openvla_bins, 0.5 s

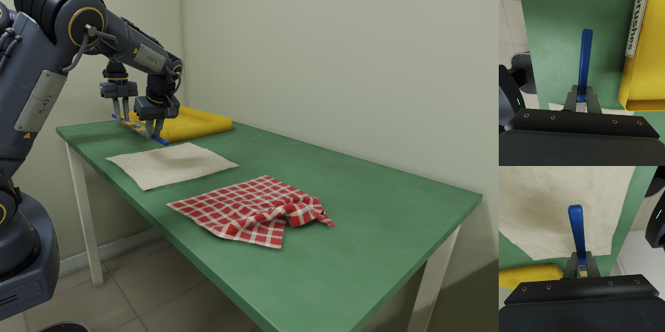R -284 -96 894, -33 68 66, -76 21 -61, 15. L -447 -172 1073, -2 93 36, 76 -21 61, 16. Base. Camera 340, 3 -93 -36

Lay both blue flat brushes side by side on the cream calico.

135 157 136 128 126 127 1 128 128 128 128 128 128 0 128 128 128
